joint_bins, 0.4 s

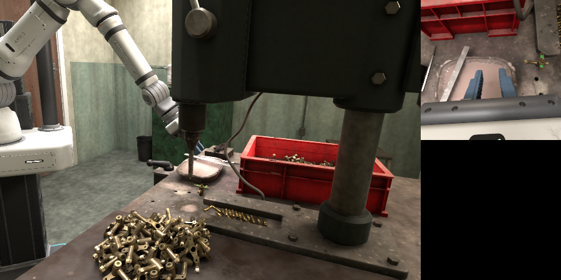R joints -67 37 109 53 -9 140, 336 591 99, 35 54 -77, 80 -60 -5, 27. Torso joints 451. Camera 1141 238 364, -87 43 -26, 43 90 5

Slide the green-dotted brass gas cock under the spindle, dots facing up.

136 132 140 135 90 149 63 128
